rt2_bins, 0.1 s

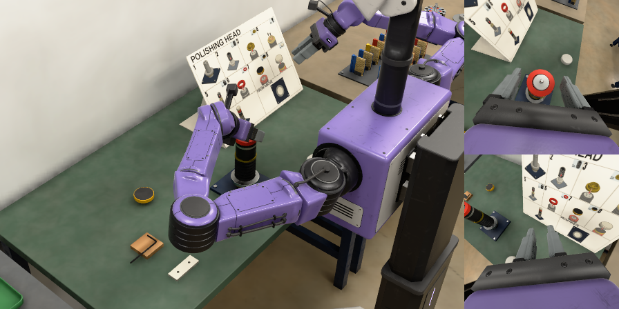R 451 -261 257, 54 46 -71, 64 -77 0, 25. L 392 72 203, 12 -75 -65, -99 -15 0, 80. Base. Camera -400 1154 1215, 47 -61 -63, -79 -62 1

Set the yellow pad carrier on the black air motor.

0 128 128 128 128 128 128 186 127 135 138 128 128 128 39 128 128 128
